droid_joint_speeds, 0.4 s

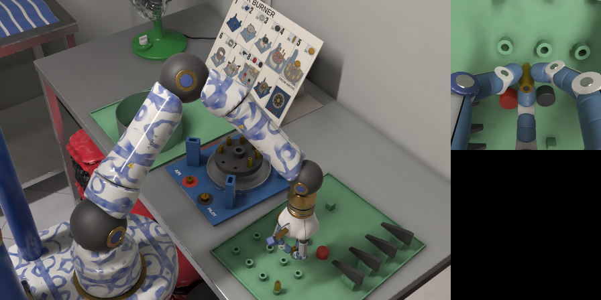R joints -15 41 -48 112 42 47 -126, 457 -164 80, 0 1 -100, 36 93 1, 9, tips 0 -12 146, 12 7 146, -11 7 147. Torso joints 583. Base. Camera -149 -734 1175, 42 59 -69, 82 -58 0

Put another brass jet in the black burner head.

[-0.63, -0.13, -0.17, 0.08, -0.08, 0.08, 0.52, 1.00, 0.000, 0.000, -0.002, 0.000, 0.000, 0.000, 0.000, 0.000, 0.000, 0.001, 0.000, 0.000, 0.000]
